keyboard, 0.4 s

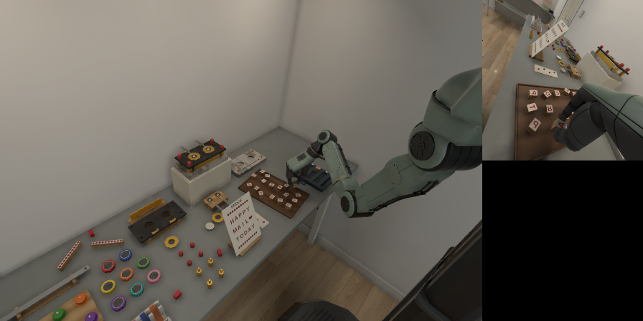R 308 857 940, 0 100 0, -98 0 -20, 4, tips 19 39 148, 21 73 150, 8 52 83, -13 49 74. Base. Camera 931, 3 62 79, 100 -5 0

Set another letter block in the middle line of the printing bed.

> d20 r35 w24 k2 e23 l2 x4 middle 0 0 -4 ring 0 1 -3
